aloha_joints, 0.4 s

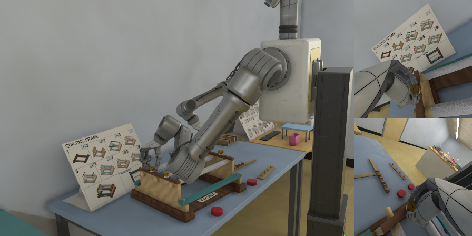R joints 56 50 -76 94 95 -99 -138, 514 -299 180, 0 0 -100, -97 -23 0, 24, tips 15 30 134, 26 71 135, 6 71 135, -11 43 71. L joints 31 22 -54 100 5 -80 65, 618 66 182, 0 0 -100, -100 -1 0, 23, tips 15 -30 134, 26 -69 135, 7 -70 135, -11 -44 71. Torso joints 931. Base. Camera -211 1291 739, 48 -85 -22, -87 -49 -3
[0.536, 0.391, -0.950, 1.741, 0.082, -1.401, 1.139, 0.23, 0.015, -0.030, 0.134, 0.026, -0.069, 0.135, 0.007, -0.070, 0.135, -0.011, -0.044, 0.071, 0.978, 0.871, -1.335, 1.647, 1.667, -1.731, -2.403, 0.23, 0.015, 0.030, 0.134, 0.026, 0.071, 0.135, 0.006, 0.071, 0.135, -0.011, 0.043, 0.071, 0.931, 0.000, 0.000, 0.000]

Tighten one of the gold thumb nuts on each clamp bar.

[0.538, 0.399, -0.954, 1.742, 0.094, -1.383, 1.119, 0.18, 0.015, -0.035, 0.133, 0.025, -0.068, 0.135, 0.007, -0.068, 0.135, -0.011, -0.043, 0.071, 0.975, 0.873, -1.328, 1.643, 1.675, -1.726, -2.390, 0.20, 0.015, 0.033, 0.134, 0.026, 0.069, 0.135, 0.006, 0.069, 0.134, -0.011, 0.043, 0.071, 0.931, 0.000, 0.000, 0.000]
